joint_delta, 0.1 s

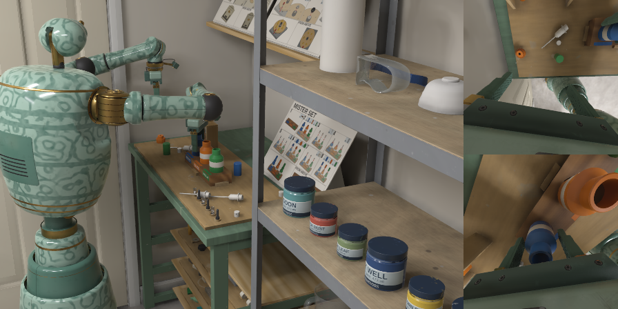R joints 92 45 -92 94 -126 101 -88, 519 -246 87, 0 1 -100, -97 -26 0, 66. L joints 99 -3 -71 52 129 -134 53, 568 -8 233, 1 0 -100, -76 -64 0, 110. Torso joints 320. Base. Camera -1301 -1531 873, 80 49 -35, 53 -85 0

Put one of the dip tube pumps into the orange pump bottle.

R509503500504503508497500 L500500500501500500501500
